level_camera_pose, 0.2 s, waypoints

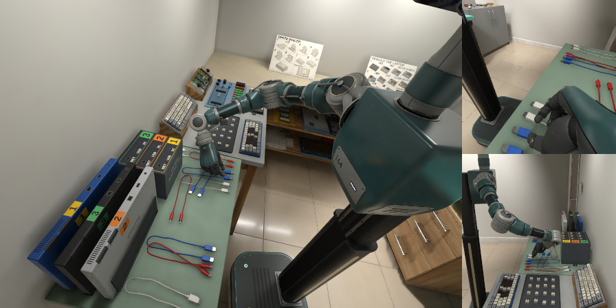R 74 666 606, 56 83 0, -1 1 -100, 8, tips 15 30 124, 15 63 126, 6 44 74, -10 40 66, -21 39 60. Base. Camera 716, 11 68 73, 99 -16 0
R519667401556583500499501400008t500500500i500500500m500500500r500500500l500500500 B500500500

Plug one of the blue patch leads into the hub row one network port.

R519667401556583500499501400009t500499500
